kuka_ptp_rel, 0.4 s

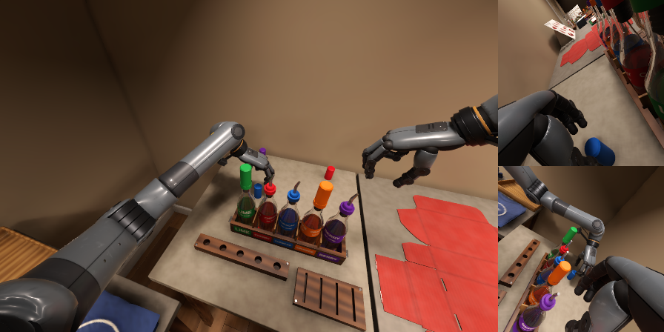R joints 87 109 -71 126 134 -57 -32, 466 -240 313, 2 5 -100, 44 90 6, 37, tips 16 20 124, 26 73 125, 6 74 125, -13 40 66. L joints 50 26 -31 75 78 -78 -50, 638 44 89, 1 -6 -100, -8 100 -6, 43, tips 17 -17 123, 26 -76 125, 6 -77 124, -13 -40 67. Torso joints 689. Base. Head 8 41. Camera 134 11 601, 75 10 -66, 13 -99 0

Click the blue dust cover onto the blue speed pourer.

R: GRIP(37.5)
L: PTP_REL {A1 -0.89, A2 -1.84, A3 -1.18, A4 -3.70, A5 -0.87, A6 2.55, A7 -3.07}
L: GRIP(43.2)
